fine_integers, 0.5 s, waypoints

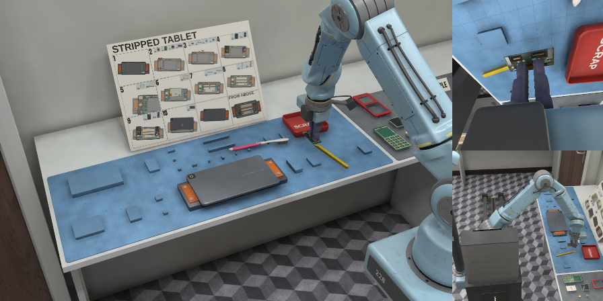R 78 -497 58, 0 0 -100, 0 -100 0, 8. Base. Camera 740 480 877, -30 -74 -60, -92 39 -2
7758,-49670,5786,-31415,23,10,766,0,0,0

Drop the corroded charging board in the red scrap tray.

4012,-59477,5246,-31395,-108,10,550,-14,2,-3
